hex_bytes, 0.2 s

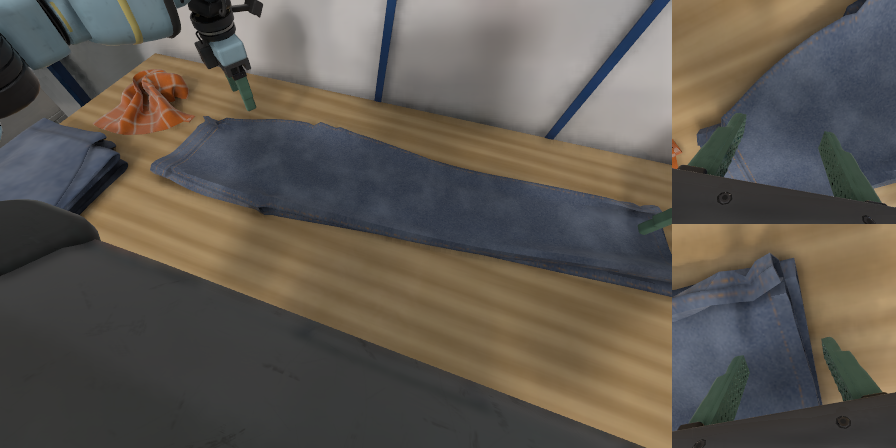R 607 439 251, -10 99 8, 94 12 -33, 70. L -201 356 550, 5 100 5, 54 1 -84, 70. Base. Head 20 58. Camera 1274, 0 85 53, 100 0 0

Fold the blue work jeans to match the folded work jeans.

7FF80983C8008008005CD6967727F67B27F162F5C3800800800800800
